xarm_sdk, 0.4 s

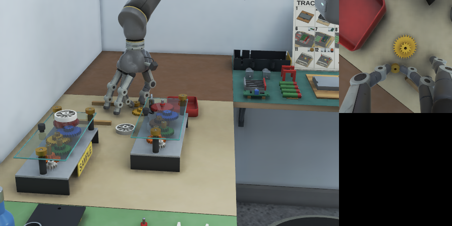R 700 -74 24, 0 0 -100, 69 72 0, 20, tips 0 -23 175, 30 95 176, 0 20 178, -30 95 176. Base. Camera 400 1452 603, 11 -92 -37, -99 -13 1
arm.set_servo_cartesian([699.5, -73.8, 23.6, 179.9, -0.1, 136.2])
arm.set_gripper_position(111)
arm.move_thumb(0.0, -23.3, 175.2)
arm.move_index(30.3, 95.4, 175.8)
arm.move_middle(0.0, 20.0, 177.8)
arm.move_ring(-30.3, 94.7, 175.9)
base.move(0.0, 0.0, 0.0)

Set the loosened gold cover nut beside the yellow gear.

arm.set_servo_cartesian([699.8, -73.7, 30.3, 179.9, -0.1, 135.5])
arm.set_gripper_position(138)
arm.move_thumb(0.0, -26.3, 175.2)
arm.move_index(30.3, 95.1, 175.9)
arm.move_middle(0.0, 23.2, 177.9)
arm.move_ring(-30.3, 95.3, 176.6)
base.move(0.2, 0.0, 0.0)
